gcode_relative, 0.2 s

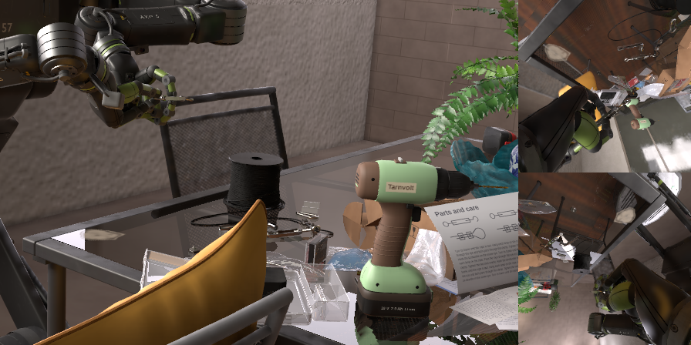R 465 -42 250, 10 99 6, -44 10 -89, 0, tips 15 39 124, 17 50 125, 6 44 68, -10 40 60, -21 40 54. L 467 8 241, 100 2 3, -4 13 99, 0, tips 19 -35 107, 20 -52 109, 6 -45 62, -10 -43 56, -22 -41 51. Camera 1436 -1062 481, -57 78 -24, 80 60 7

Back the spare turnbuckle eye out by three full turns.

T1 G91 G1 X0.1 Y-0.3 Z-0.2 A0.3 B-7.5 C1.6 S0.0
T1 M100 (middle) 0.0 0.0 -1.9
T1 M100 (ring) 0.1 0.9 -1.7
T1 M100 (little) -0.1 0.0 -1.2
T2 G91 G1 X0.0 Y0.0 Z0.0 A0.0 B0.0 C0.0 S0.3
